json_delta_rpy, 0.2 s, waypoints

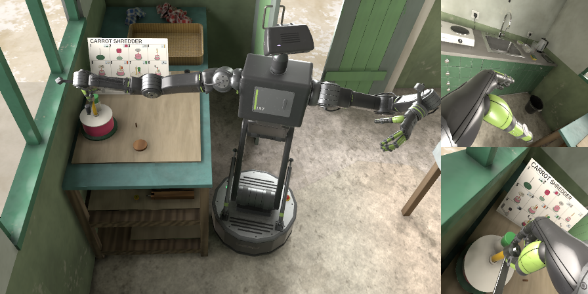R 74 -851 229, 1 -4 -100, -98 -21 0, 10, tips 15 29 124, 15 64 125, 7 45 63, -10 43 56, -22 42 51. L 232 414 457, 12 -86 -50, -99 -14 1, 96, tips 15 12 123, 21 -106 124, 4 -106 125, -13 -107 122, -28 -104 102. Base. Camera 1361 -9 1575, -64 -10 -77, -19 98 3

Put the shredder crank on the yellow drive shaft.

{"right": {"position": {"x": 0.2, "y": 0.2, "z": -0.5}, "rotation": {"roll": 0.0, "pitch": 0.0, "yaw": -1.2}, "grip": 0.00, "thumb": {"thumb_x": 3.0, "thumb_y": 26.1, "thumb_z": -9.8}, "index": {"index_x": 4.8, "index_y": -26.4, "index_z": -10.3}, "middle": {"middle_x": 0.0, "middle_y": -0.3, "middle_z": 0.7}, "ring": {"ring_x": -0.2, "ring_y": 0.3, "ring_z": -0.2}, "little": {"little_x": 0.4, "little_y": 0.0, "little_z": 0.0}}, "left": {"position": {"x": -0.1, "y": -0.4, "z": 0.1}, "rotation": {"roll": 0.0, "pitch": -0.1, "yaw": 0.0}}}
